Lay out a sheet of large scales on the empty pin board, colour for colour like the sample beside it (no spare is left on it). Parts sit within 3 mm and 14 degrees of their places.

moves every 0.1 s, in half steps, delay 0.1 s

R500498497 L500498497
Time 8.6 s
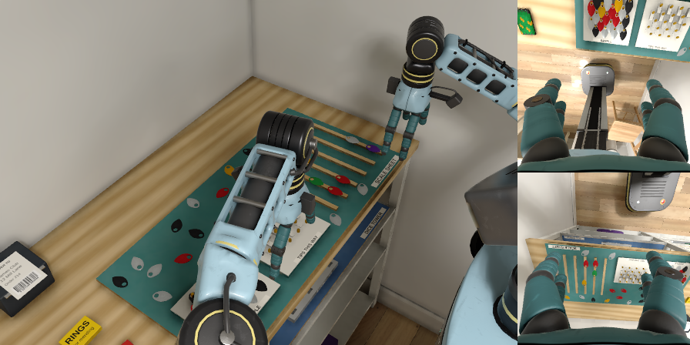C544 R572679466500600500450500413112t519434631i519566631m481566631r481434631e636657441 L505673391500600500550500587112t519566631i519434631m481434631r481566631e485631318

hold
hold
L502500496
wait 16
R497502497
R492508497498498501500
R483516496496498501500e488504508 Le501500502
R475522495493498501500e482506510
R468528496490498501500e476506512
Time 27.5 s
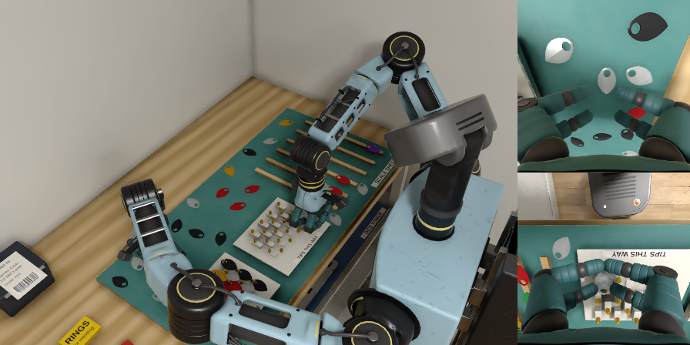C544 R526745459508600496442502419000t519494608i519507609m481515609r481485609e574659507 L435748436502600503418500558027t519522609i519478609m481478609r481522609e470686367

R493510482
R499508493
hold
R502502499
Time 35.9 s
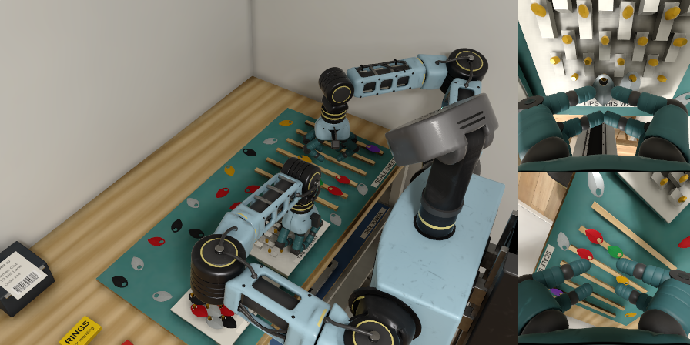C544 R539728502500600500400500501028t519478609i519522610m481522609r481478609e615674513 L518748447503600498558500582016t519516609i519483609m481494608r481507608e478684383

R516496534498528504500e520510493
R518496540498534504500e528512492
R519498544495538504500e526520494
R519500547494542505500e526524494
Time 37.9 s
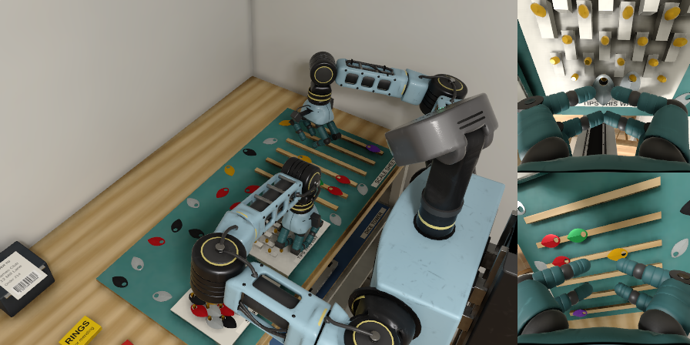C544 R530733522494599488435505576028t519478609i519522610m481522609r481478609e607693517 L518748447503600498558500582016t519516609i519483609m481494608r481507608e478683383

R480476514513512491500e467470504
R488478513513510494500e473472502
R491480511512508495500e480476501
R494486508510506497500e487482500
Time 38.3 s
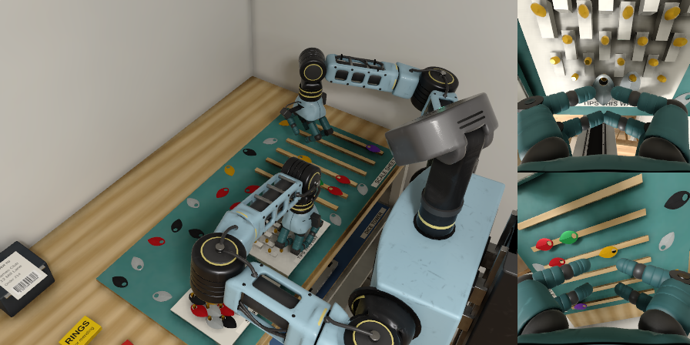C544 R526730525498600496440503580028t519478609i519522610m481522609r481478609e602688517 L518748447503600498558500582016t519516609i519483609m481494608r481507608e478683383

R497490505
hold
R502496499
hold
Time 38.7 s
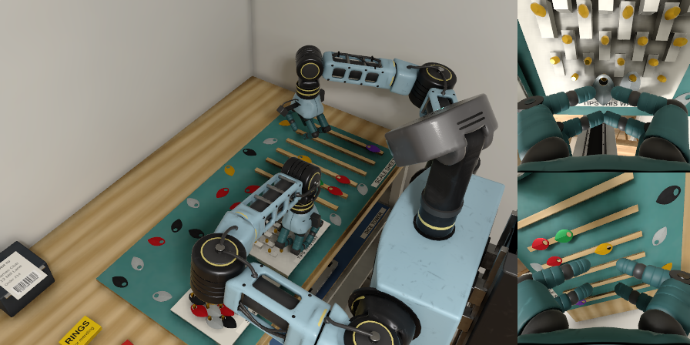C544 R525728526500600500443500582028t519478609i519522610m481522609r481478609e600686517 L518748447503600498558500582016t519516609i519483609m481494608r481507608e478683383

hold
L500502497
R500498497 L502504496
L502510496
L503514497
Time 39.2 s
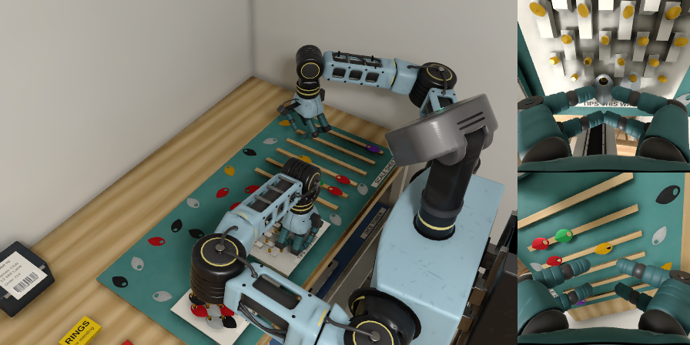C544 R525728526500600500443500582028t519478609i519522610m481522609r481478609e600686517 L518748447503600498558500582016t519516609i519483609m481494608r481507608e478683383

L502516499
L502514499
L500510497
hold
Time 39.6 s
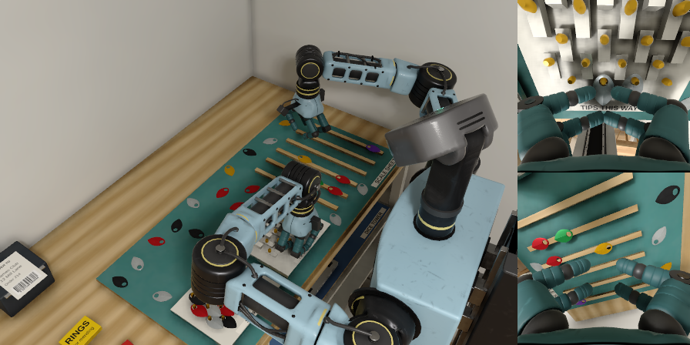C544 R525728526500600500443500582028t519478609i519522610m481522609r481478609e600686517 L518751447503600498558500582016t519516609i519483609m481494608r481507608e478685383

hold
hold
hold
R487508509500506500500 L500498497t500498499i500502499m500501499r500499499
R470518523500512500500 L500496497t500500501i500500501m500500501r500500501
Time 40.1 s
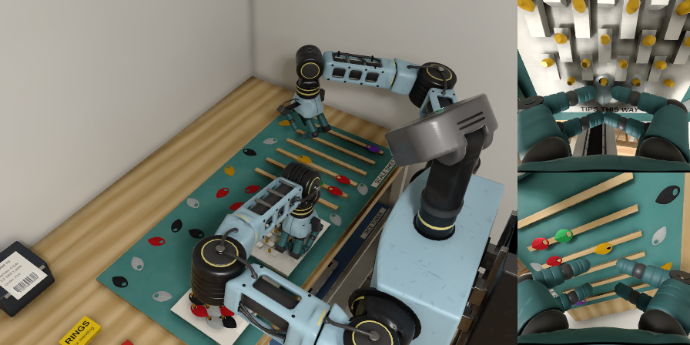C544 R525728526500600500443500582028t519478609i519522610m481522609r481478609e600686517 L518751447503600498558500582016t519516609i519483609m481494608r481507608e478685383

R444536542498522501500 L500494497t500502500i500498500m500498500r500502500
R424548559498530501500 L499492498t500505500i500495500m500496500r500504500
R411558571500534503500 L497476500500494500500t500508500i500492500m500486500r500514500
R406560575501536504500 L491460502500484500500t500505500i500496500
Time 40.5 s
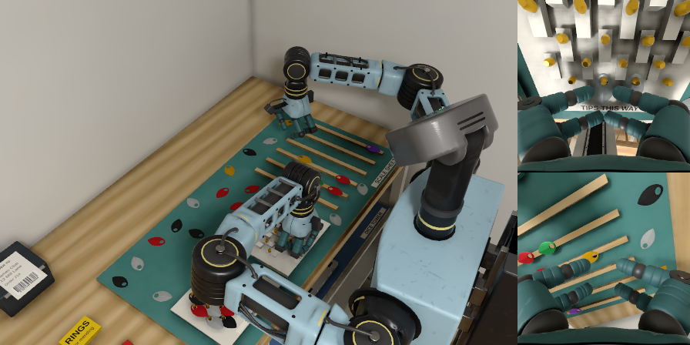C544 R516733533500600498453501588028t519478609i519522610m481522609r481478609e593686518 L518750447503600498558500582022t519519609i519481609m481491608r481509608e478685383

R412558570501534504500 L477454509500454500500m500489501
R423552563501532504500 L460458518500424500500
R438544550503526503500 L444472527500398500500
R453538537503520503500 L434484530500386500500
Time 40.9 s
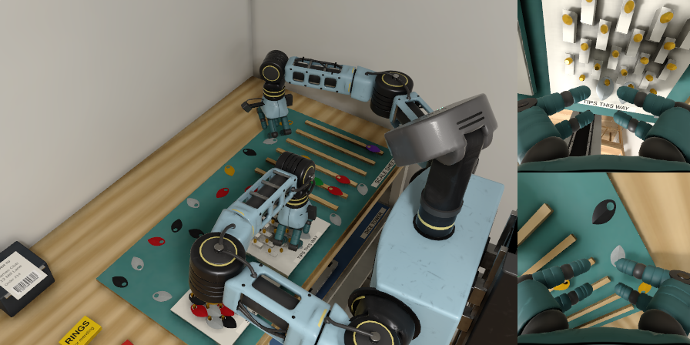C544 R502742544498600497469502595028t519478609i519522610m481522609r481478609e576689515 L514744449504600499535500594029t519522610i519477610m481479609r481521609e477682382

R471528522 L429494531500382500500m500499500
R485520510 L425496529501380502500
R496512501 L421498531501380502500
L418498530501378502500
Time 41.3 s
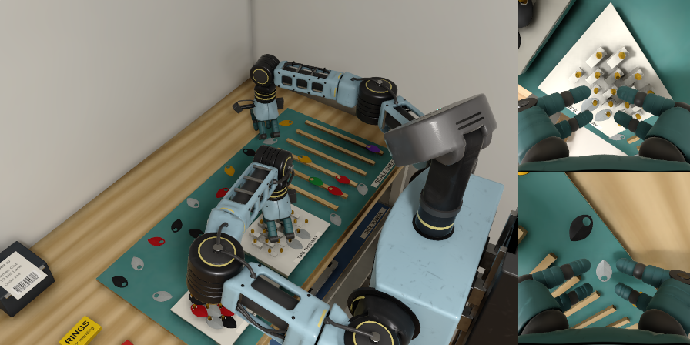C544 R497747548497600498476501597028t519478609i519522610m481522609r481478609e566691512 L502743455504600501471500596029t519522609i519477610m481478609r481521609e477681381

R500502497 L414498529501378502500
L413498527501378502500
L410498524500378503500
L410498521500380500500
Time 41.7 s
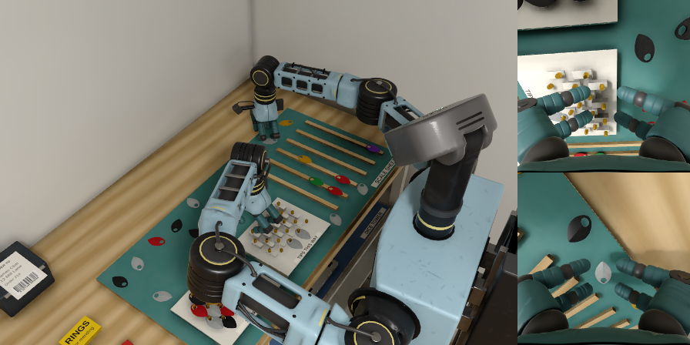C544 R497748548497600499476501597028t519478609i519522610m481522609r481478609e566692512 L489743459503600503418500558029t519522609i519477610m481478609r481521609e477681382

L409498517500380500500
L409500514501380502500
L407500511500378503500
L407500508500378503500
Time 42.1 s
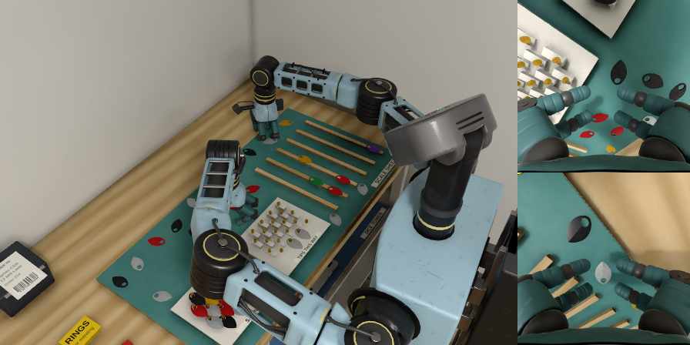C544 R497748548497600499476501597028t519478609i519522610m481522609r481478609e566692512 L474743462501600503400501496029t519522609i519477610m481478609r481521609e478681384

L410500506501380502500
L415500502501382502500
L421504499501392502500
L432508497501404502500
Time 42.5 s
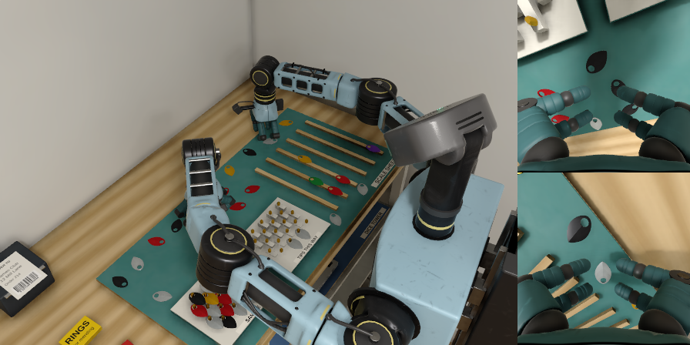C544 R497748548497600499476501597028t519478609i519522610m481522609r481478609e566692512 L460743463499600502423500436029t519522609i519477610m481478609r481521609e481682387

L448518497501424502500
L462524496501444502500
L478524495500466503500
L490518495
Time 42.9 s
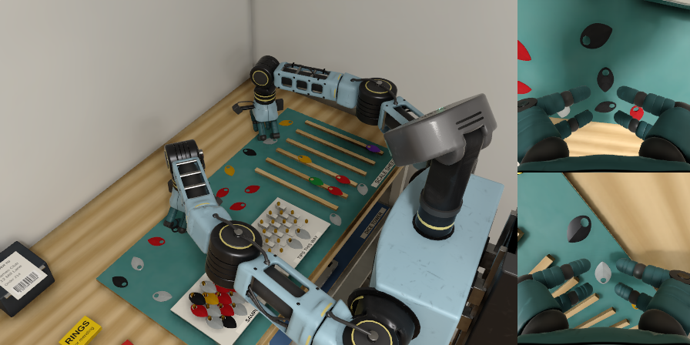C544 R497748548497600499476501597028t519478609i519522610m481522609r481478609e566692512 L451746463498600501456500410029t519522609i519477610m481478609r481521609e484685392

L499512496
L502508496
hold
hold
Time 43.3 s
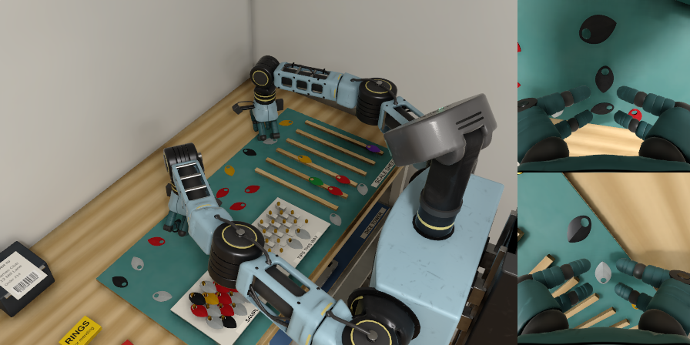C544 R497748548497600499476501597028t519478609i519522610m481522609r481478609e566692512 L450748463497600501460500408029t519522609i519477610m481478609r481521609e485687393

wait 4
L503498495
hold
hold
hold
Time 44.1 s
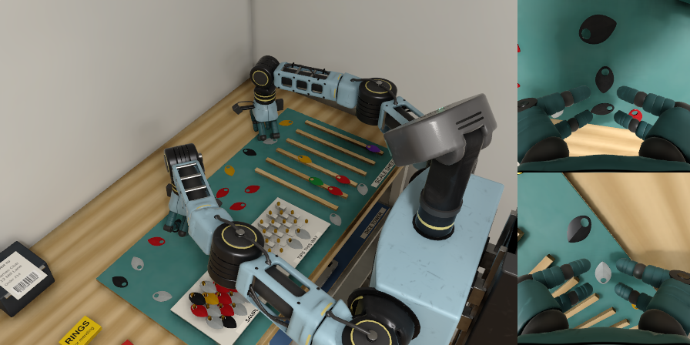C544 R497748548497600499476501597028t519478609i519522610m481522609r481478609e566692512 L450748463496600501460500408029t519522609i519477610m481478609r481521609e485687393

R506514495500496500500i500499500 L502498493
R509528495500494500500t500502499i500496498m500497499r500503499e503504500
R509536495t500501500i500499500m500499500r500501500e504508499
R507534496t500502499i500497498m500497499r500503499
R503524497t500500501i500500501m500500501r500500501
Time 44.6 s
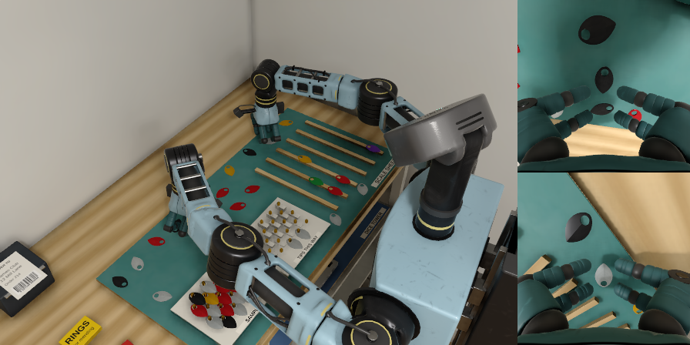C544 R498752548497600499474501596025t519479609i519520609m481520609r481479609e567692512 L450748463496600501460500408029t519522609i519477610m481478609r481521609e485687393

R502518496t500501500r500501500
Ri500501501
R502504496
hold
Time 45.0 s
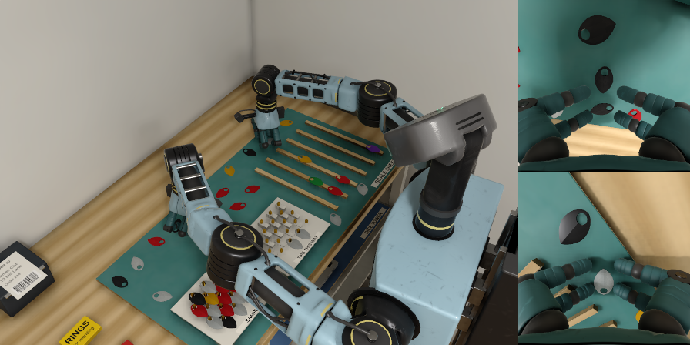C544 R498755548497600499473501596024t519479609i519520609m481520609r481480609e567693512 L450748463496600501460500408029t519522609i519477610m481478609r481521609e484687393

hold
Rt500505500i500495499m500495500r500505500
hold
Rt500505500
Rt500505500i500495500m500496500r500504500
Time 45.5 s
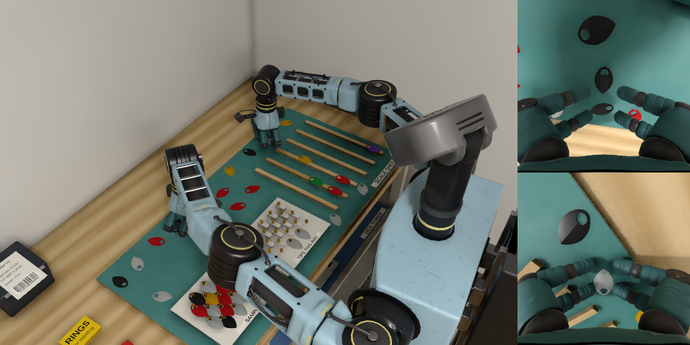C544 R498755548497600499473500596018t519483609i519517609m481518608r481483609e567694512 L450748463497600501460500408029t519522609i519477610m481478609r481521609e485687393

Rt500505500i500495500m500496500r500504500
Rt500505500m500500501r500499500
Rt500505500i500495500r500499500
Rt500505500i500495500
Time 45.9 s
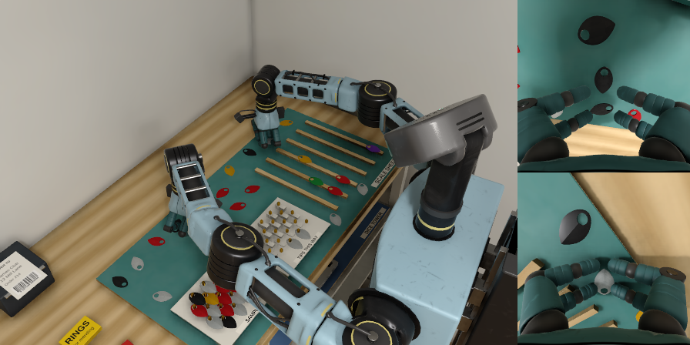C544 R498755548497600499473501596007t519489609i519512609m481517609r481484609e567694512 L450748463496600501460500408029t519522609i519477610m481478609r481521609e485687393

Rt500505500
Rt500504500i500495500
Rt500500499i500499500m500499500r500501500
Rt500500499i500499499m500498499r500502499
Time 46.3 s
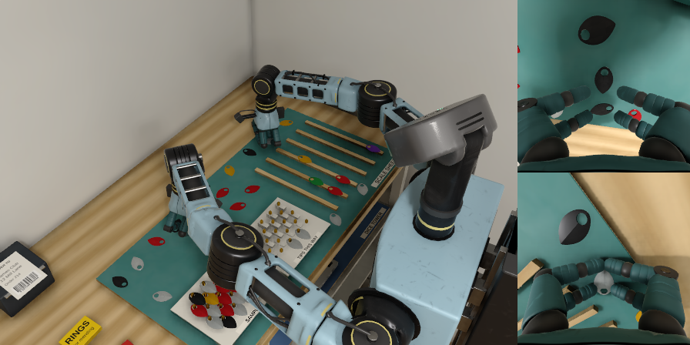C544 R498755548497600499473501596000t519493609i519507609m481516609r481484609e567694512 L450748463496600501460500408029t519522609i519477610m481478609r481521609e485687393

Ri500499498
R502498496t500502499i500497498m500496499r500504499
R502494496t500503498i500496497m500495498r500505498
R502486496t500502499i500498499m500497499r500503499
R502474493501498502500
R502456487501494502500
R506444464501478502500
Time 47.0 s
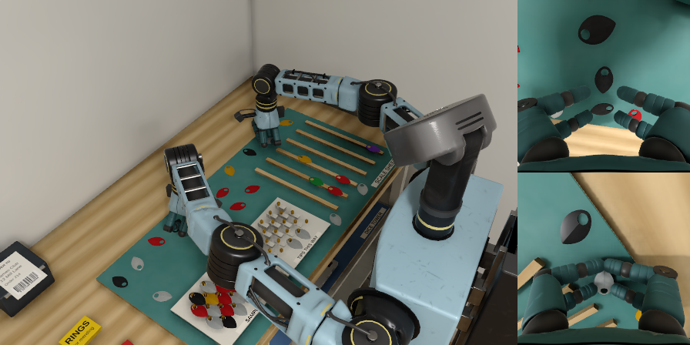C544 R498754548497600499473501596000t519494608i519507608m481516609r481484609e568693512 L450748463497600501460499408029t519522609i519477610m481478609r481521609e485687393

R512436427500456500500
R516442389500432500500
R520460360499414498500
R522478344499402498500
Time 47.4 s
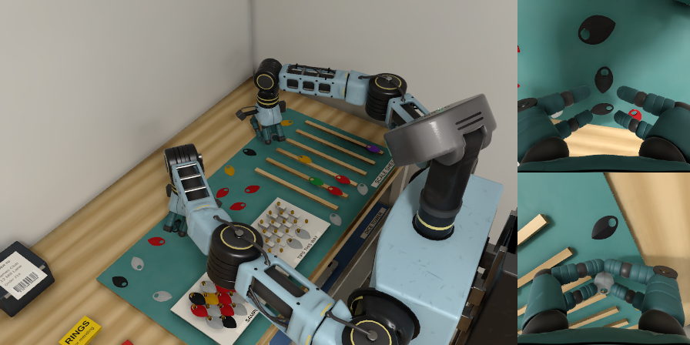C544 R499745539497600499456500590000t519494608i519507608m481516609r481484609e574690515 L450748463497600501460499408029t519522609i519477610m481478609r481521609e484687392

R527492338499396498500e536498509
R529496336499394498500t500501500i500499499e524498506
R530498338499394498500e513498502
R531498339499394498500e501500502
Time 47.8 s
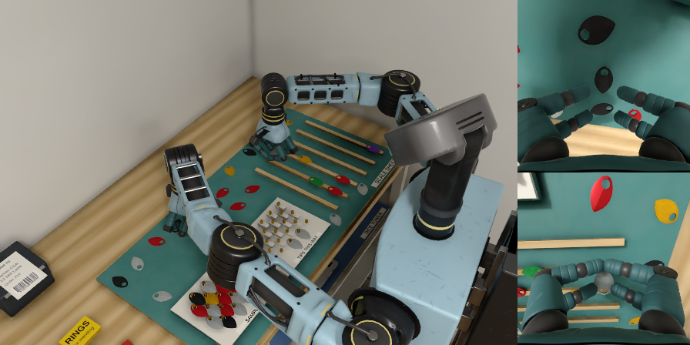C544 R503743516498600498416499554000t519494609i519507608m481516609r481484609e581689517 L450748463497600501460500408029t519522609i519477610m481478609r481521609e485687393

R531500342497394497500e492502499
R531500345497394497500e479502497
R532500347497394497500e469502495
R532500352499396498500e461500491
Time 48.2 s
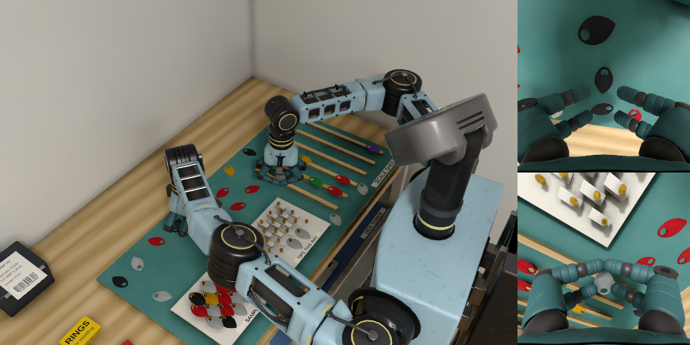C544 R508743491500600498400500500000t519494609i519507609m481516609r481484609e581689516 L450748463497600501460499408029t519522609i519477610m481478609r481521609e485687393

R531500355499396498500e450500487
R529500365499402498500e445500484
R525504379497410497500
R521508398497426497500
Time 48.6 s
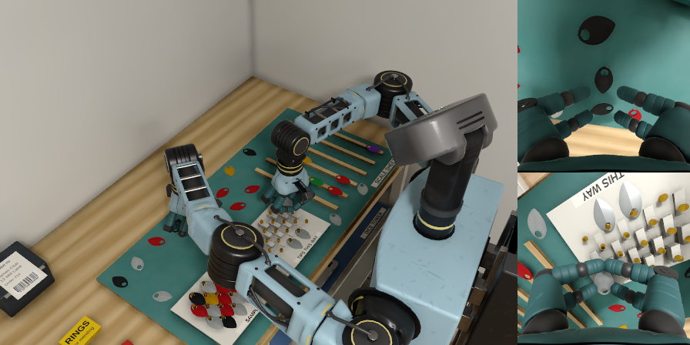C544 R513743469501600499415500448000t519494609i519507609m481516609r481484609e574689515 L450748463497600501460499408029t519522609i519477610m481478609r481521609e485687393

R516516420499442498500
R511518446497462500500t500501499i500498499
R507518468497478500500
R504512486
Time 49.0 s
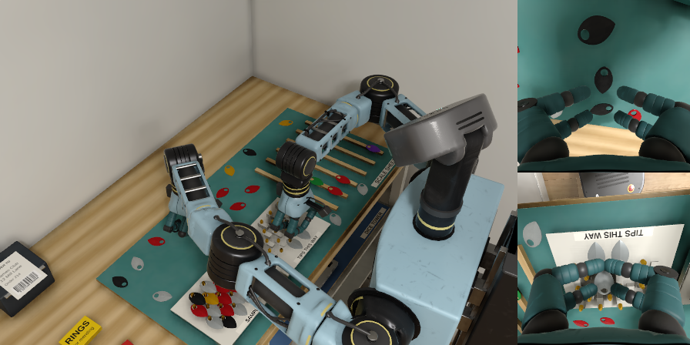C544 R516745456503600499438501421000t519494609i519507609m481516609r481484609e567690512 L450748463497600501460500408029t519522609i519477610m481478609r481521609e485687393

R500508494500496500500
R500504497
hold
hold
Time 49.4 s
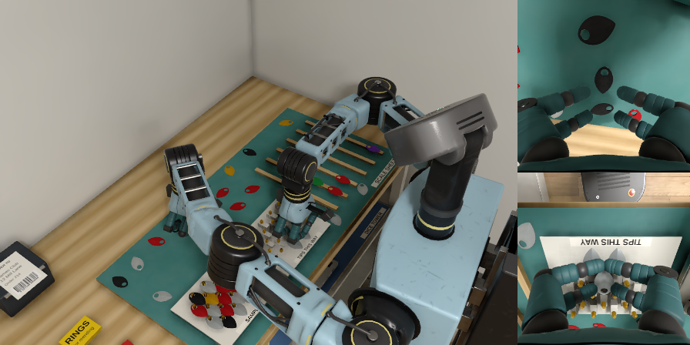C544 R516746454503600498442500418000t519494609i519507609m481516609r481484609e566691512 L450748463496600501460500408029t519522609i519477610m481478609r481521609e485687393

hold
R502504499 L503514497502508499500t500498499i500502499m500502499r500499500
R500510500i500499499 L502530496502514499500t500497498i500505497m500505497r500496498
R500514500 L502538496500514500500t500499499i500502499m500502499r500499500
R500516500 L502534496500510500500t500498499i500504499m500504499r500496499
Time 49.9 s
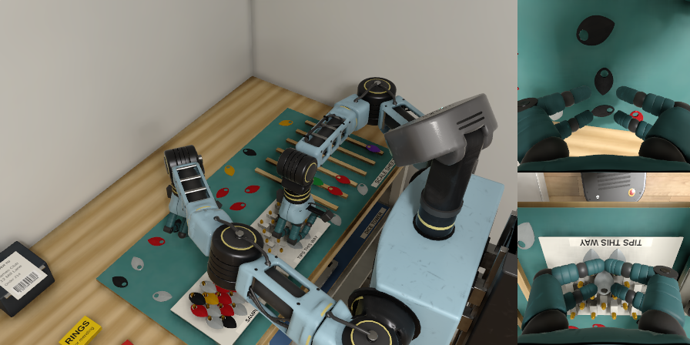C544 R516747454503600498442500418000t519494609i519507609m481516609r481484609e566691512 L450750463497600502457500410026t519521609i519479609m481479608r481520608e485688393

R502516499 L503526497t500500501i500499501m500499501r500501501
R502514499 L503518497r500501501
R503510497i500498499
Lm500499501
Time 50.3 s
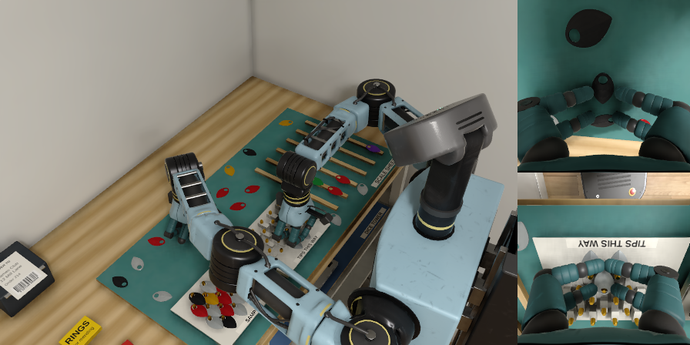C544 R516750454503600498442500419000t519494609i519508609m481516609r481484609e566693512 L450755463497600501453500412023t519520609i519480608m481481608r481519608e485690393

R500502497 L502502496
hold
Li500500501
hold
Lt500496501i500504501m500505500r500495500
Rt500497500i500502500m500499499r500501499
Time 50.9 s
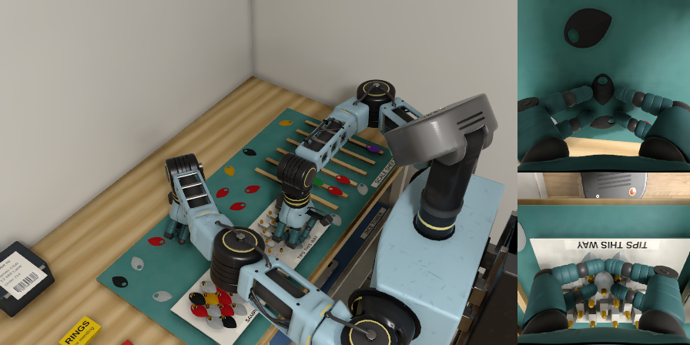C544 R516751454503600498442500419000t519494609i519507609m481516609r481484609e566693512 L450755463497600501453500412024t519520609i519480609m481480609r481520609e485691393

R500496497t500489501i500509501m500503500r500497500 Lt500495500i500505500m500505500
Rt500486500i500514500m500505500r500494500 Lt500495500i500505500m500505500r500495500
R500492500t500487500m500505500 Lt500495500i500505500m500505500r500495500
R500476506i500508500m500504500 Lt500500501i500500501m500505500
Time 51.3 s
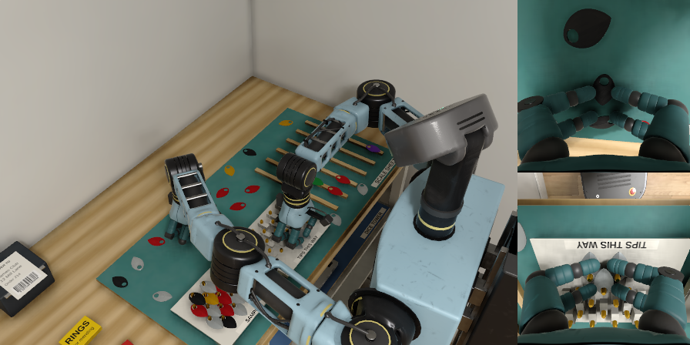C544 R516750454503600498442500419012t519486609i519514609m481518609r481482609e566693512 L450755463497600501453500412016t519516609i519483609m481485609r481515609e485691393

R496460517 Lt500500499i500500499m500505500r500495500
R485456550 Lm500505500r500495500
R473462589500498500500 Lm500505500r500495500
R465474619500496500500 Lm500505500r500495500
